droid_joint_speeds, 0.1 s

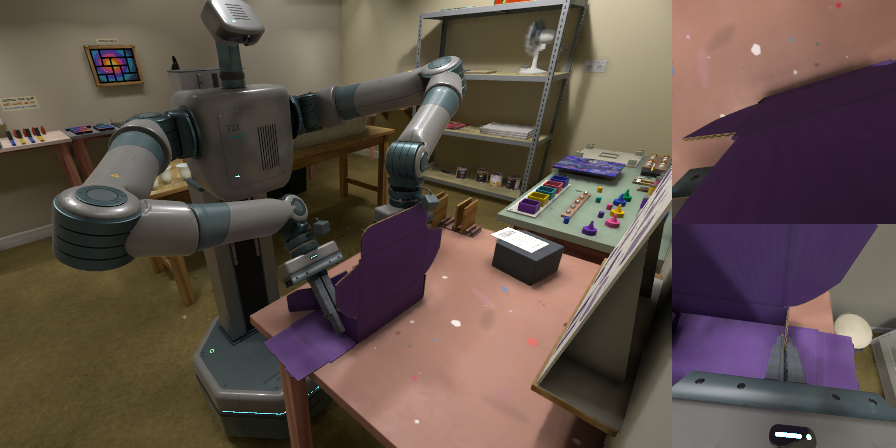R joints 87 30 -110 128 -145 85 -71, 592 -102 19, 64 0 -77, -2 -100 -2, 3. L joints 106 23 -117 102 -81 65 -115, 598 81 69, 5 -4 -100, -16 -99 3, 22. Torso joints 614. Base. Camera 998 -450 524, -68 58 -45, 66 75 -3

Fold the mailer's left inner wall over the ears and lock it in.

[0.00, 0.00, 0.00, -0.01, 0.01, -0.01, -0.01, 1.00, -0.17, -0.04, -0.05, -0.06, -0.14, -0.10, 0.04, 0.79, -0.002, 0.000, 0.000, 0.00]
